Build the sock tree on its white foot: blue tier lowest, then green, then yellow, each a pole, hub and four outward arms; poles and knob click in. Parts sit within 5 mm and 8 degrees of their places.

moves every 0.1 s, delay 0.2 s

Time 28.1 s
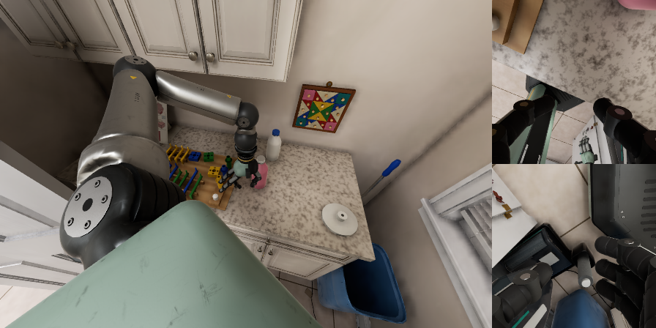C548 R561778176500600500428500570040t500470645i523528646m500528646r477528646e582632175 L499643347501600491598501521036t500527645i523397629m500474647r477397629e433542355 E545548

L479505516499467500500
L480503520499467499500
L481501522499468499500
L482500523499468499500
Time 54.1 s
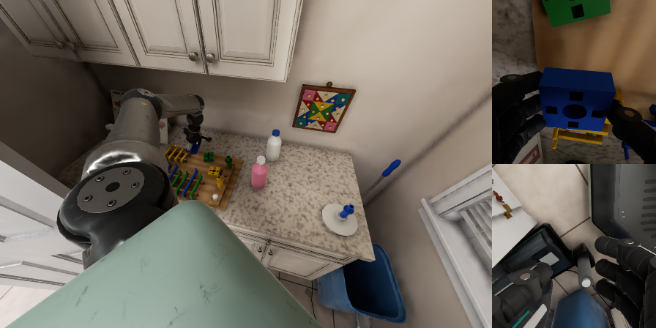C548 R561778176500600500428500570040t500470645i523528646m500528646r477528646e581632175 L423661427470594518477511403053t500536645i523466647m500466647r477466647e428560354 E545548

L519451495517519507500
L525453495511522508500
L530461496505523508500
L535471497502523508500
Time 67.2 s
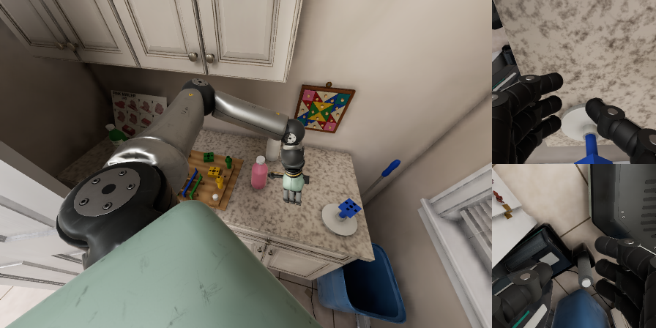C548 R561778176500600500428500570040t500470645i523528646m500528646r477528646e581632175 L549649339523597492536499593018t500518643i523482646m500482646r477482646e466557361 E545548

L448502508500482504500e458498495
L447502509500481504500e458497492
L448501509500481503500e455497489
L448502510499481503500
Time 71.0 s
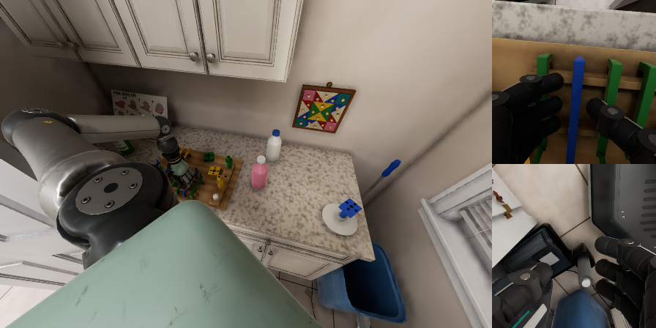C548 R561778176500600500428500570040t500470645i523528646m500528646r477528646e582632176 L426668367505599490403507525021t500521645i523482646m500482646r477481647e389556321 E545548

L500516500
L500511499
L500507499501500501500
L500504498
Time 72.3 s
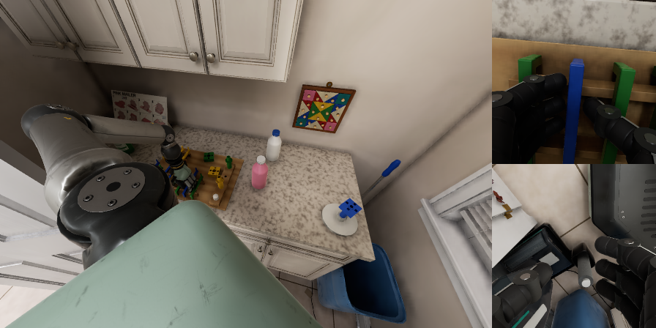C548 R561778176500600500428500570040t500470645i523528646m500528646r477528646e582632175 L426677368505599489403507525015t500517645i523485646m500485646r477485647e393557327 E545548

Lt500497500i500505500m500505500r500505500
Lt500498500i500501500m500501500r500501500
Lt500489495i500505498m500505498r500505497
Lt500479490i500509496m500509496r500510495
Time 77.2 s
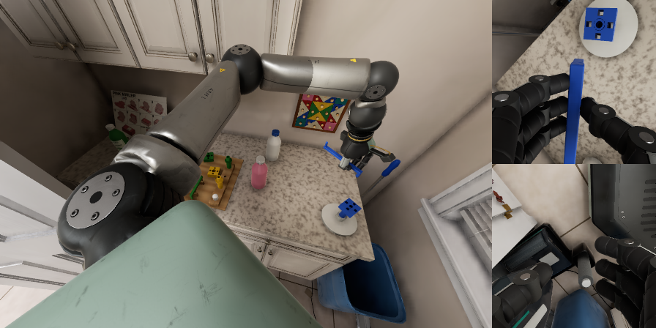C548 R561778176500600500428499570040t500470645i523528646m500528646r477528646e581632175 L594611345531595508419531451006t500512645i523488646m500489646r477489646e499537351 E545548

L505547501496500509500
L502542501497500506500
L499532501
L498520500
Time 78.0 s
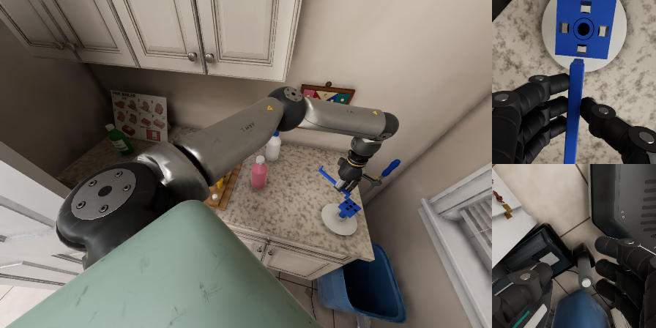C548 R560778176500600500428499570040t500470645i523528646m500528646r477528646e580632175 L600644345511599496415507448006t500512645i523488646m500489646r477489646e521552337 E545548

hold
hold
L497499500
L496498501
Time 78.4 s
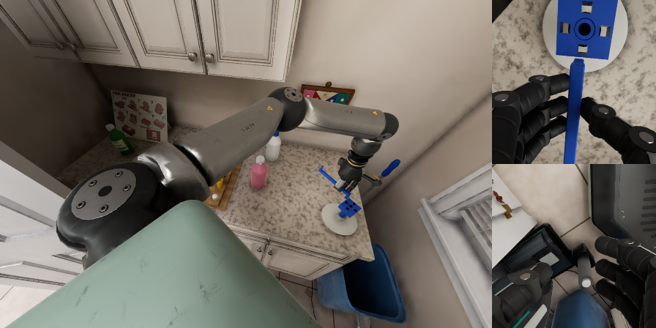C548 R560778176500600500428499570040t500470645i523528646m500528646r477528646e580632175 L600644345511599496415507448006t500513645i523489646m500489646r477489646e521552337 E545548

hold
hold
hold
L498500499
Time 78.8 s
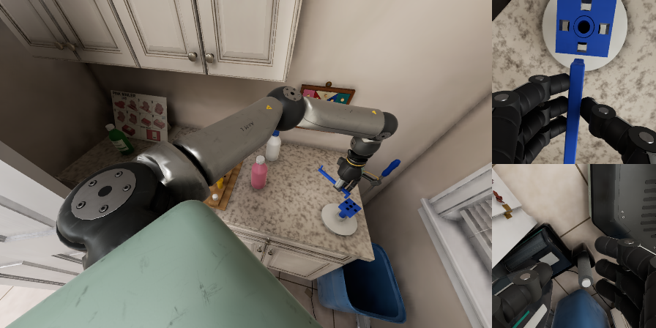C548 R560778176500600500428499570040t500470645i523528646m500528646r477528646e581632175 L600644345511599496415507448006t500513645i523489646m500489646r477489646e521551338 E545548

L499501498
L499501496
L500501495
L500502496501500500500
L500502496
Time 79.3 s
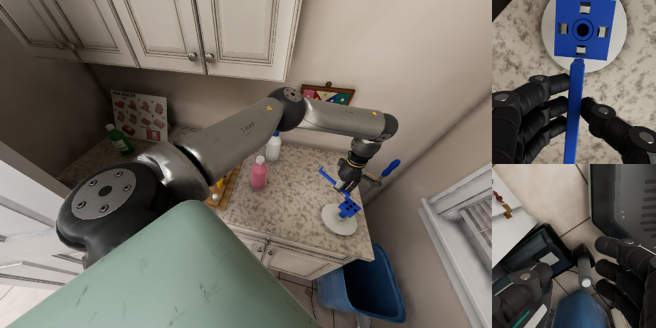C548 R560778176500600500428499570040t500470645i523528646m500528646r477528646e581632175 L600644344511599496415507448006t500513645i523489646m500489646r477489646e521552338 E545548

L500502496
L500502496
L499503497500500501500
L499503498
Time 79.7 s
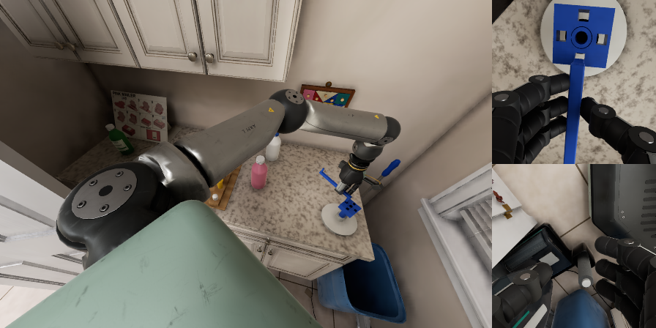C548 R560778176500600500428499570040t500470645i523528646m500528646r477528646e580632175 L601646343511599497415508448006t500513645i523489646m500489646r477489646e522553337 E545548

L499504498
L498504499
L498504500
L498504500
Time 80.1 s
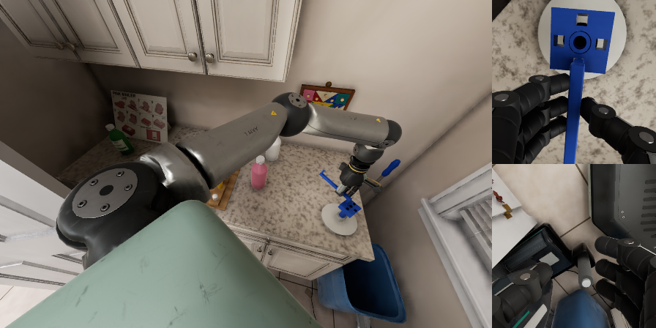C548 R560778176500600500428499570040t500470645i523528646m500528646r477528646e580632175 L601648342510599497415507448006t500513645i523489646m500489646r477489646e524554335 E545548

L498504500
L498504500
L498504500
L498504500
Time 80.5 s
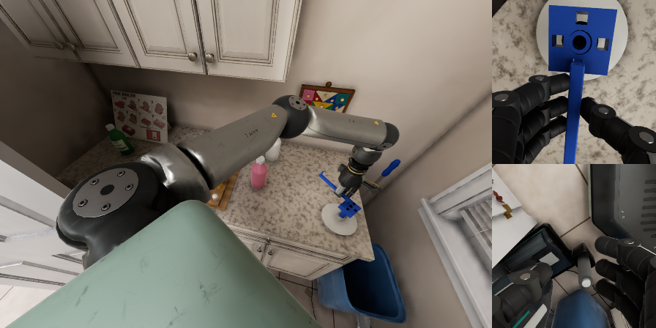C548 R560778176500600500428499570040t500470645i523528646m500528646r477528646e581632175 L601650342510599497415507448006t500513645i523489646m500489646r477489646e524555335 E545548

L498504499
L498505499
L498504500
L498503500
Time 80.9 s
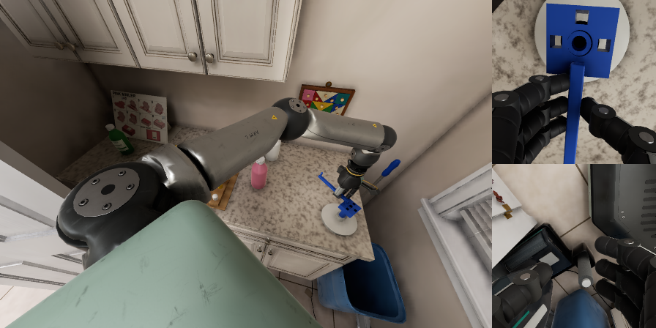C548 R560778176500600500428499570040t500470645i523528646m500528646r477528646e580632175 L601652342510599497415507448006t500513645i523489646m500489646r477489646e524557335 E545548

L498503500
L498499500
hold
hold
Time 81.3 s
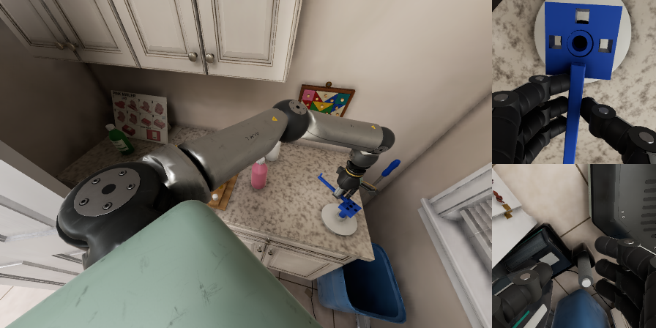C548 R561778176500600500428499570040t500470645i523528646m500528646r477528646e581632176 L602653342510599497415507448006t500513645i523489646m500489646r477489647e524558335 E545548

L498499499
hold
hold
Lt500484493i500509497m500510496r500509497
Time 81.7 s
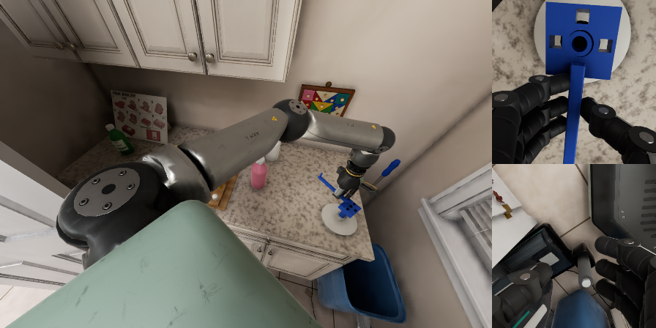C548 R560778176500600500428499570040t500470645i523528646m500528646r477528646e580632175 L601653342510599497415507448006t500513645i523489646m500489646r477489647e524557335 E545548

Lt500496498i500502499m500502499r500502499
Lt500501500i500499500m500499500r500499500
hold
Lt500500499i500499500m500499500r500499500
Lt500500499i500499500m500499500r500499500
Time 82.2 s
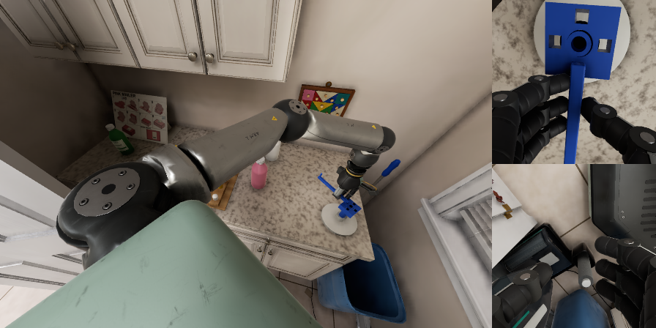C548 R560778176500600500428499570040t500470645i523528646m500528646r477528646e581632175 L601653342510599497415507448009t500514645i523488646m500488646r477488647e524557335 E545548

Lt500503500i500496500m500496500r500496500
Lt500506500i500492501m500494500r500494500
Lt500506500i500491501m500495500
Lt500504500i500496501
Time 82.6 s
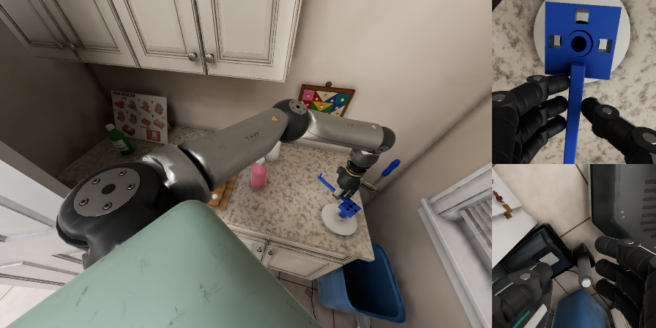C548 R560778176500600500428499570040t500470645i523528646m500528646r477528646e581632175 L601653342510599497415507448012t500516645i523487646m500486647r477486647e524557335 E545548

hold
Li500501500
hold
hold
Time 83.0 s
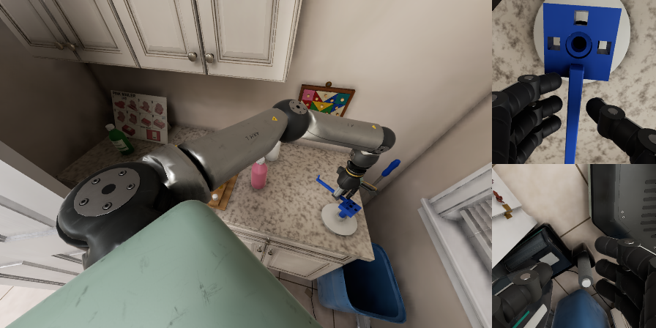C548 R560778176500600500428499570040t500470645i523528646m500528646r477528646e580632175 L601653342510599497415507448022t500521645i523480647m500481647r477481647e524557335 E545548

L498491500
L497482500
L492469501500500499500
L484461501500501499500
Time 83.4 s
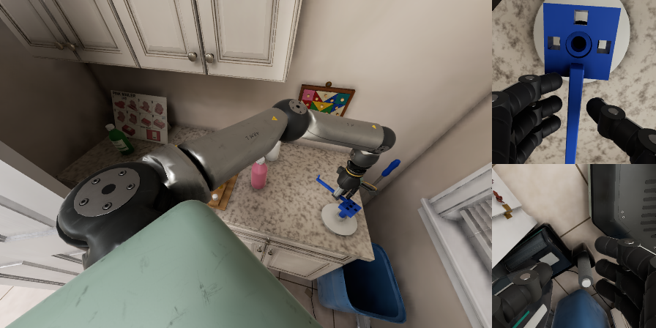C548 R560778176500600500428499570040t500470645i523528646m500528646r477528646e580632175 L601652342510599497415507448022t500521645i523480647m500481647r477481647e524557335 E545548

L473457504501501498500e469469525
L462460505502501497500e458467529
L453467505502501497500e451473529
L450473505501501497500e447480526
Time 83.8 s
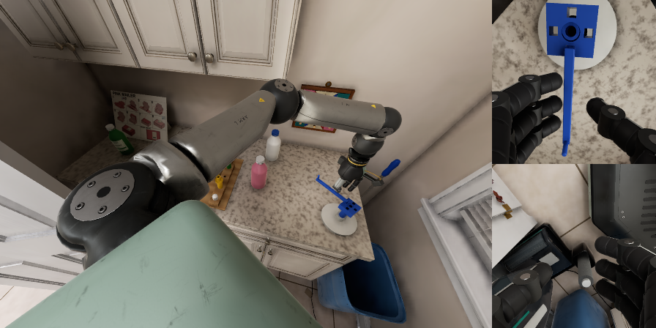C548 R560778176500600500428499570040t500470645i523528646m500528646r477528646e580632175 L595636343512599498414509449022t500521645i523481647m500481647r477481647e514547343 E545548

L448477506501502497500e447486522
L448480506502502498500e448484516
L447483507501502500500e451482510
L446485507500503501500e450487508
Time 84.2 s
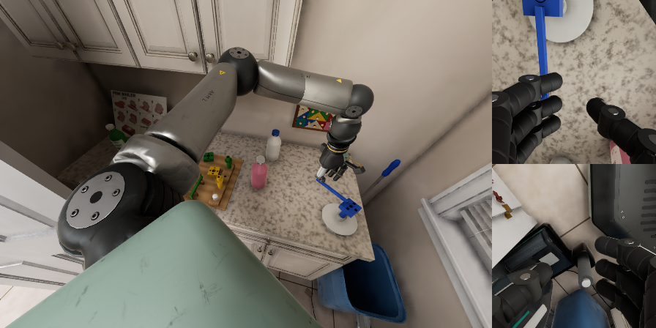C548 R561778176500600500428499570040t500470645i523528646m500528646r477528646e581632175 L575624345517599501414515451022t500521645i523481647m500481647r477481647e491537354 E545548

L446489507500503501500e451495506
L445492509501503502500e449494503
L444497510501503502500e450494499
L444501510500503502500e449499497
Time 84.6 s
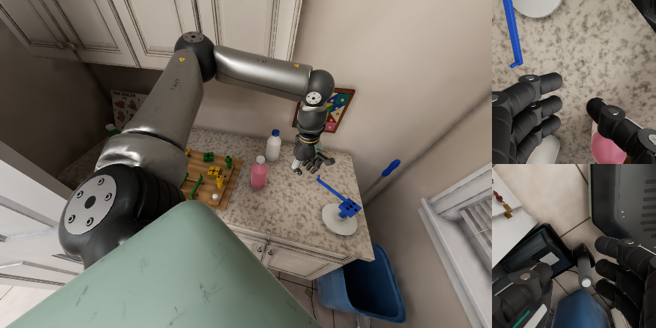C548 R561778176500600500428499570040t500470645i523528646m500528646r477528646e581632175 L552618349518598502413517454022t500521645i523481647m500481647r477481647e468531358 E545548

L445506511500504502500
L446510512501504502500
L447514513501505502500
L449517513501505502500
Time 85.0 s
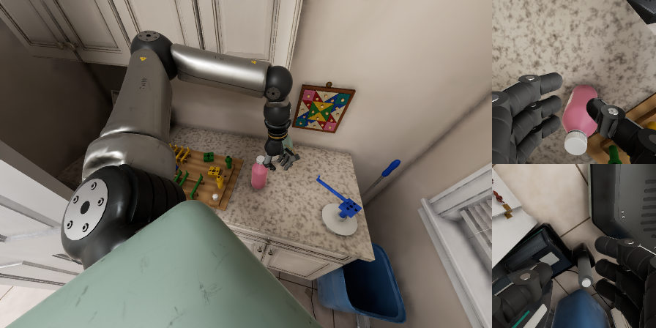C548 R561778176500600500428500570040t500470645i523528646m500528646r477528646e581632175 L528618353516599502410515459022t500521645i523481647m500481647r477481647e445532357 E545548

L450520514501505502500
L451523515501505502500
L453525516501505502500
L455527516501505502500
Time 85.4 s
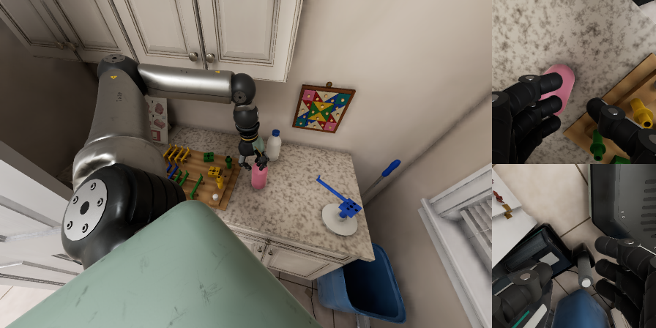C548 R561778176500600500428500570040t500470645i523528646m500528646r477528646e581632175 L506626359514599503407514466022t500521645i523481647m500481647r477481647e424542352 E545548

L456528516501505502500
L455528516501505502500
L454526514500505502500
L452526513500506503500
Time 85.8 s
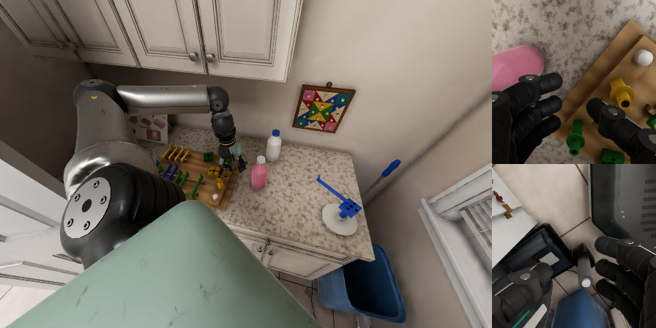C548 R561778176500600500428500570040t500470645i523528646m500528646r477528646e581632175 L486638367512599503404512473022t500521645i523481647m500481647r477481647e410552344 E545548

L453524513501507502500
L451523512501507502500
L451521511500506502500
L450521510500507502500
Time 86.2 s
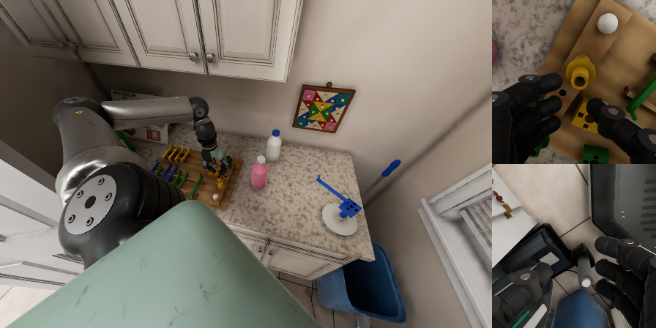C548 R561778176500600500428500570040t500470645i523528646m500528646r477528646e582632175 L466649374509600502402510482022t500521645i523481647m500481647r477481647e400558335 E545548

L449519508500508502500
L447517507499508502500
L447513505498508502500
L447511503498508501500
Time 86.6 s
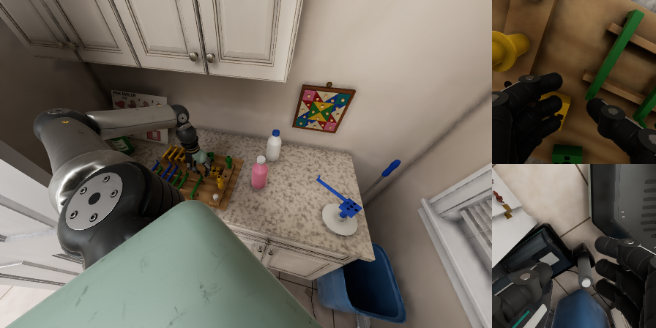C548 R561778176500600500428500570040t500470645i523528646m500528646r477528646e582632175 L444659379507600500401507492022t500521645i523481647m500481647r477481647e394561327 E545548

L446508501497509501500
L445505499497509500500
L446502497497509500500
L445500495497509500500
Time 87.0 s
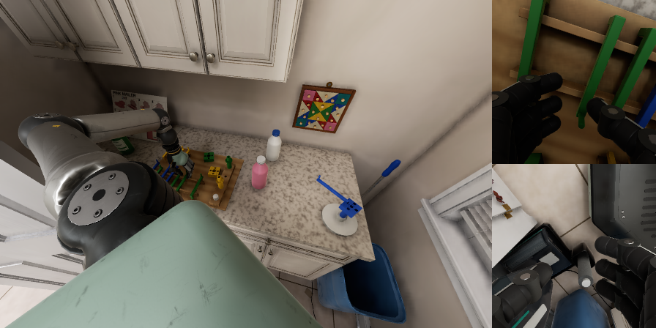C548 R561778176500600500428500570040t500470645i523528646m500528646r477528646e582632175 L420665381505600496400506505022t500521645i523481647m500481647r477481647e391560323 E545548

L448498494498509500500
L452497494499509500500
L466497495499507500500
L478498496500504500500
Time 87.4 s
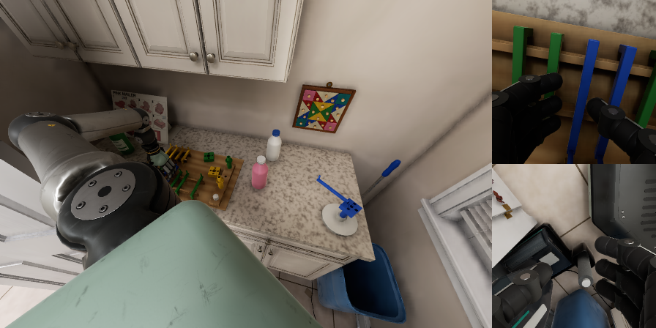C548 R562778176500600500428500570040t500470645i523528646m500528646r477528646e582632175 L397665379505599491402507518022t500521645i523481647m500481647r477481647e389558321 E545548

L490499498
hold
hold
hold
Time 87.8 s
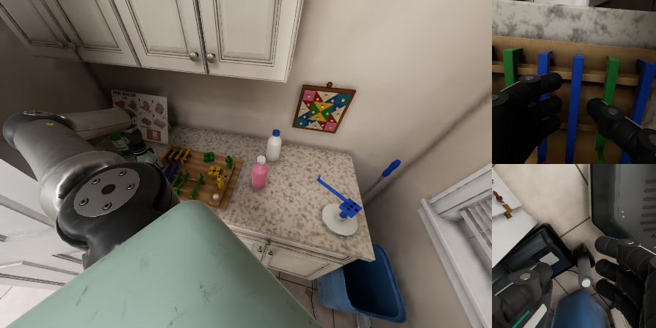C548 R562778176500600500428500570040t500470645i523528646m500528646r477528646e582632175 L386665378505599490403508525022t500521645i523481647m500481647r477481647e389557321 E545548

hold
L502499499
L503499498
hold
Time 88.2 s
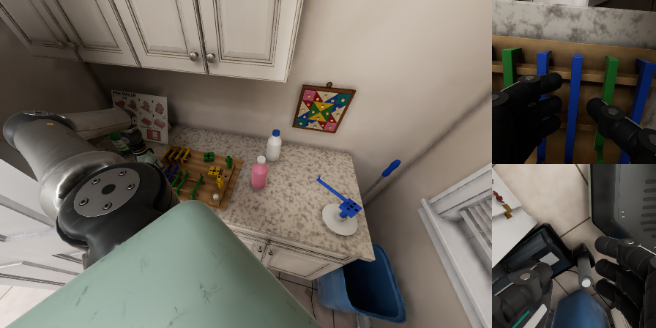C548 R562778176500600500428500570040t500470645i523528646m500528646r477528646e582632175 L386665378505599490403507525022t500521645i523481647m500481647r477481647e389557321 E545548

hold
hold
L500502499
L500506499
L500512499500501501500
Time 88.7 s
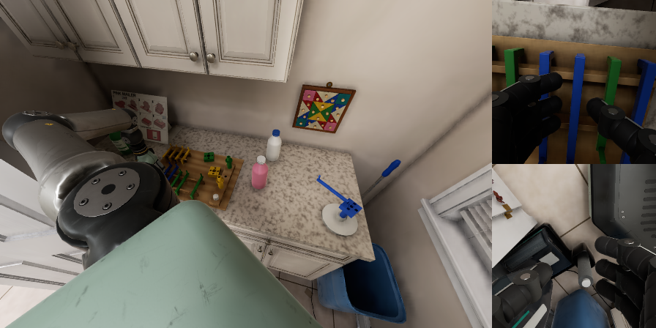C548 R562778176500600500428500570040t500470645i523528646m500528646r477528646e582632175 L386665378505599490403507525022t500521645i523481647m500481647r477481647e389557321 E545548

L500516499
L500517499
L500515500
L500512499
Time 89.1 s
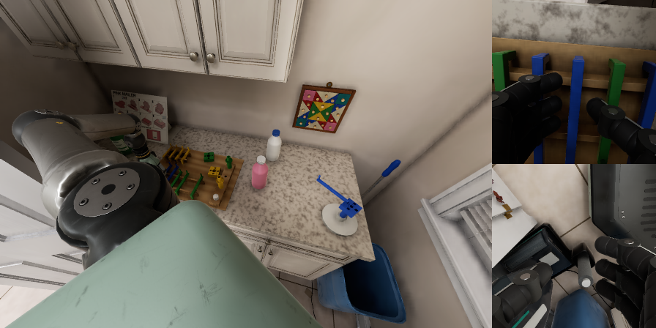C548 R562778176500600500428500570040t500470645i523528646m500528646r477528646e582632175 L386671378504599490404507525022t500521645i523481647m500481647r477481647e391558323 E545548

L500508499
hold
L500500498
hold
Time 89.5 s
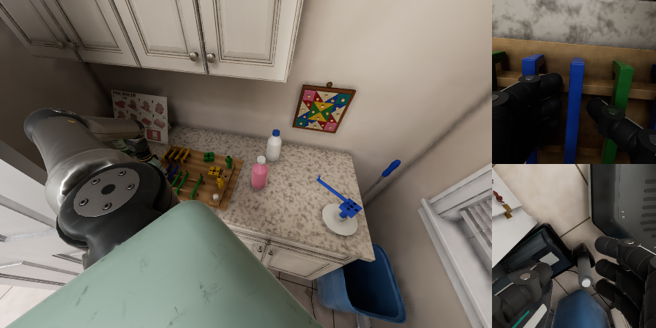C548 R562778176500600500428500570040t500470645i523528646m500528646r477528646e582632175 L386677378504599490404507525022t500521645i523481647m500481647r477481647e393559326 E545548

hold
L500499499t500498500i500502500m500502500r500503500
L500499500500499501500t500495500i500505500m500505500r500506500e503495506
Li500505500e503496505
Lt500495500i500505500m500505500r500506500
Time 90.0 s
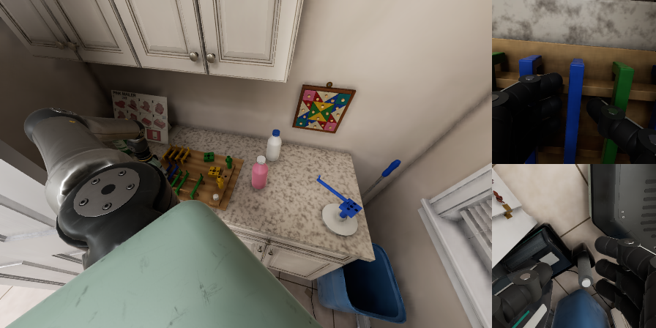C548 R562778176500600500428500570040t500470645i523528646m500528646r477528646e582632175 L386677378504599490404507525022t500521645i523481647m500481647r477481647e393559326 E545548

Lt500495500i500506500m500505500r500506500
L500499498t500495500i500506500m500505500r500506500
Lt500498500i500506500m500505500r500507499
Lt500495498i500503499m500502499r500504498
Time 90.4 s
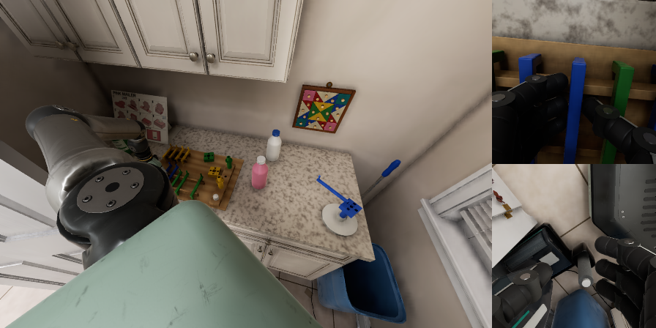C548 R562778176500600500428500570040t500470645i523528646m500528646r477528646e582632175 L386677378504599490403506525011t500516645i523486647m500487647r477488647e394558327 E545548

Lt500485493i500507496m500507497r500508496
Lt500476487i500512494m500511494r500512494
Lt500474485i500513493m500513494r500514493
Lt500475486i500513494
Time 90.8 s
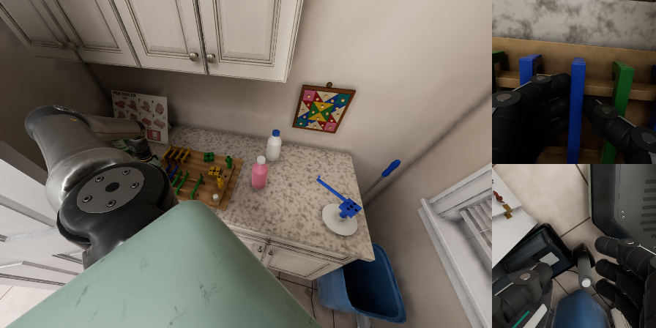C548 R561778176500600500428500570040t500470645i523528646m500528646r477528646e582632176 L386677378504599490403506525008t500515645i523489647m500489647r477490647e394558327 E545548

Lt500476487
hold
L500497499
L500491499
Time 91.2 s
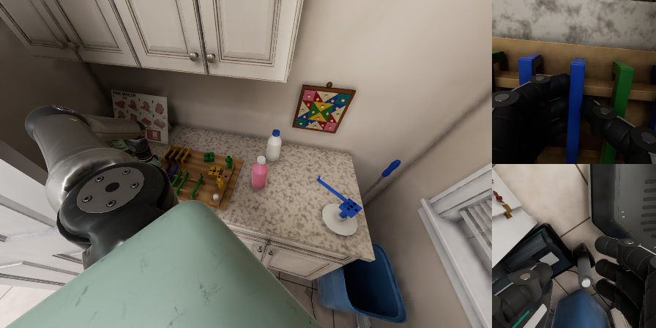C548 R562778176500600500428500570040t500470645i523528646m500528646r477528646e582632176 L386677378504599490403506525006t500513644i523489646m500490646r477490647e394558327 E545548

L501483498
L508474498500503500500
L516468498500506500500
L530468497501511500500
